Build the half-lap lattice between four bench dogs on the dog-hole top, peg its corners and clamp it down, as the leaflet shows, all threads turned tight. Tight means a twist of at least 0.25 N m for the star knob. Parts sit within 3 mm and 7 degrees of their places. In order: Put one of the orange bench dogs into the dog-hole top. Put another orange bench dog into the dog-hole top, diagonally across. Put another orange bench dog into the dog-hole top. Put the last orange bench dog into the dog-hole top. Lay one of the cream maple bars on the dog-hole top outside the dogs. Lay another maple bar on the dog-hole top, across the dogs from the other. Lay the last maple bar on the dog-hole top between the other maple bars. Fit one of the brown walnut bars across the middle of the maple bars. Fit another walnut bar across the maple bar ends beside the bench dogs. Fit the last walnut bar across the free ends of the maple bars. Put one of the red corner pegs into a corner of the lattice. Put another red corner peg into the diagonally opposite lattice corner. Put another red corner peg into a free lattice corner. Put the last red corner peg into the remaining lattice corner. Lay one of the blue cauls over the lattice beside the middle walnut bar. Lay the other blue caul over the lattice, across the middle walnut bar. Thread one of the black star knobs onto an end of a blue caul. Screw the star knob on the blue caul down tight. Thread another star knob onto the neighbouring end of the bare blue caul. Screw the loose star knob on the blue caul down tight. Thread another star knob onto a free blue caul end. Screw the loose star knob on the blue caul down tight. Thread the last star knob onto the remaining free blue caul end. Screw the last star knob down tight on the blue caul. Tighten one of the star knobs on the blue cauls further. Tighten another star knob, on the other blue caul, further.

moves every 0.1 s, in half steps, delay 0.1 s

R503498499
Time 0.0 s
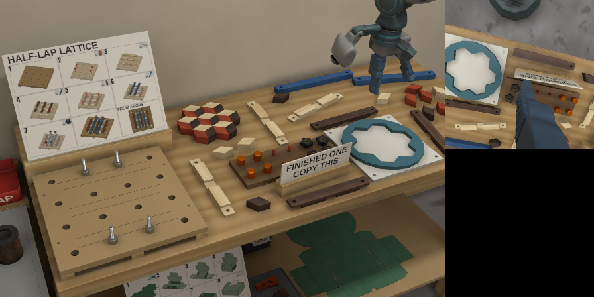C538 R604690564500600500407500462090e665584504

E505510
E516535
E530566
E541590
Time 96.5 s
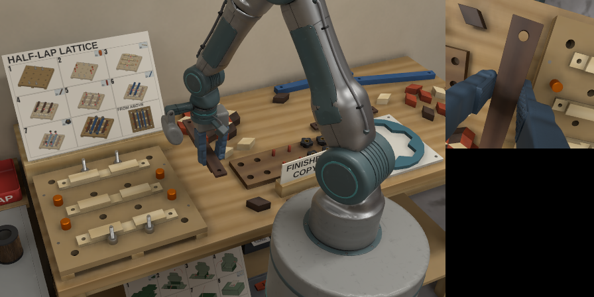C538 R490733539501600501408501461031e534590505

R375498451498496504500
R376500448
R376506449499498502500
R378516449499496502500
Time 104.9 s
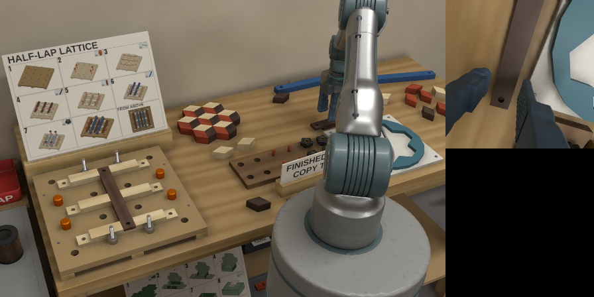C538 R594759634500600499547499412039e585632562

R499496497500500500500
hold
hold
R498498499
hold
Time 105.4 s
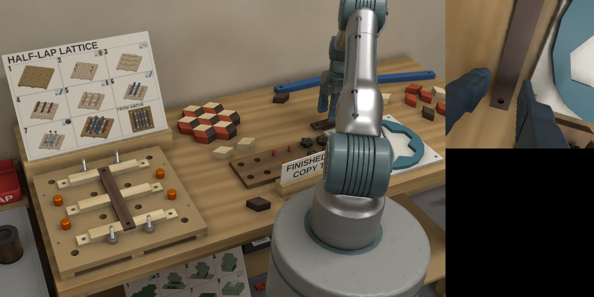C538 R594759634500600499547499412039e585632562

R499500497
R497504496
R497508496
R496508498
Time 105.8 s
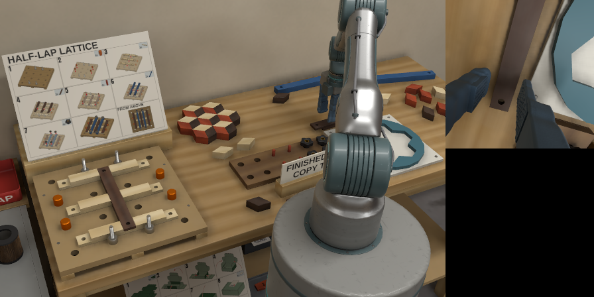C538 R594760634500600499547499412039e585633563

R497508496
R497508496
R497508496
R499508497
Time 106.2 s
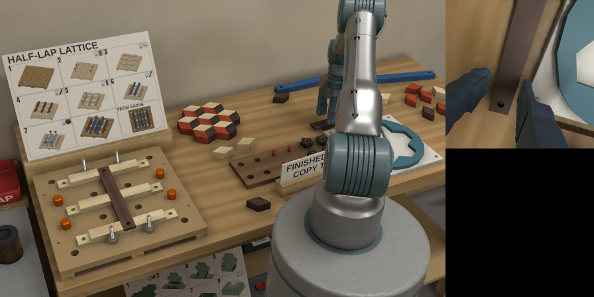C538 R593762634500600499547499412039e585635563

R499508497
R499508497
R499508497
R499510497
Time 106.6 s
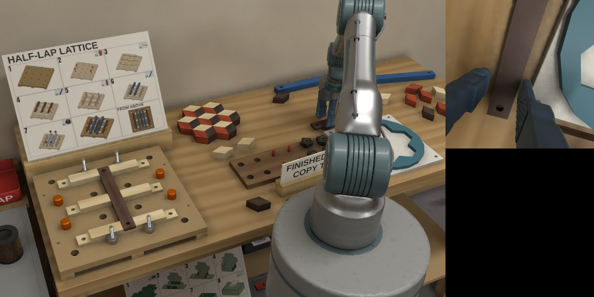C538 R593764634500600499547499412039e585636564

R499510497
R498508499
R497506501
R497506501
